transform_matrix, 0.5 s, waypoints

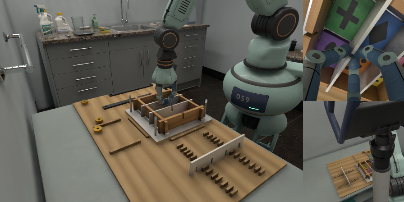R 350 -238 74, -3 -4 -100, 26 96 -5, 3, tips 0 -12 147, 6 5 146, -7 5 146. Base. Camera 900 217 446, -64 -61 -46, -69 73 -1
matrix: -0.965 0.260 -0.031 0.350 0.261 0.964 -0.044 -0.238 0.019 -0.051 -0.999 0.074; gripper: 0.003; thumb: 0.000 -0.012 0.147; index: 0.006 0.005 0.146; middle: -0.007 0.005 0.146
base: 0.000 0.000 0.000

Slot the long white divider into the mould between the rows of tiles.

matrix: -0.965 0.260 -0.032 0.350 0.261 0.964 -0.044 -0.238 0.019 -0.050 -0.999 0.073; gripper: 0.022; thumb: 0.000 -0.019 0.147; index: 0.015 0.009 0.146; middle: -0.016 0.010 0.147
